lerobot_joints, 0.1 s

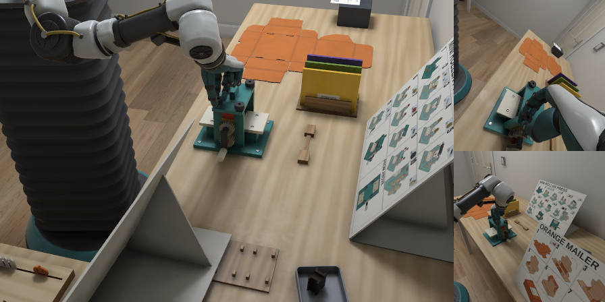R joints 28 39 81 72 -97 -65, 481 -391 140, 0 0 -100, 38 93 0, 15, tips 15 33 124, 24 62 125, 6 63 125, -10 43 56, -22 41 51. Torso joints 428. Base. Camera 522 -1340 720, -2 79 -61, 100 1 -1
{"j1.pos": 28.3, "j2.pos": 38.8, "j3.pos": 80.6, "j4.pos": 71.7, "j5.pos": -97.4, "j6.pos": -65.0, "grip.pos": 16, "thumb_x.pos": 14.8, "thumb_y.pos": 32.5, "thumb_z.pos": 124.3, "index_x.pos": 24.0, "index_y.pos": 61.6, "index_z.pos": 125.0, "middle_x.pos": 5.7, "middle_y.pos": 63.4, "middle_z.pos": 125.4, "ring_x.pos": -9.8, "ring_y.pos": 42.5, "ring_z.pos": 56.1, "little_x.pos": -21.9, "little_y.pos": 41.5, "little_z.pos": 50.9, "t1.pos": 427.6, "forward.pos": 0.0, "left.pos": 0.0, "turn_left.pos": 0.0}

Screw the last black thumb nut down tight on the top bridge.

{"j1.pos": 32.3, "j2.pos": 36.7, "j3.pos": 75.2, "j4.pos": 70.4, "j5.pos": -103.0, "j6.pos": -73.8, "grip.pos": 0, "thumb_x.pos": 15.2, "thumb_y.pos": 45.9, "thumb_z.pos": 120.5, "index_x.pos": 22.9, "index_y.pos": 55.9, "index_z.pos": 123.2, "middle_x.pos": 5.6, "middle_y.pos": 55.6, "middle_z.pos": 122.4, "ring_x.pos": -9.9, "ring_y.pos": 42.7, "ring_z.pos": 55.8, "little_x.pos": -21.6, "little_y.pos": 41.5, "little_z.pos": 50.9, "t1.pos": 427.6, "forward.pos": -0.1, "left.pos": 0.0, "turn_left.pos": 0.0}
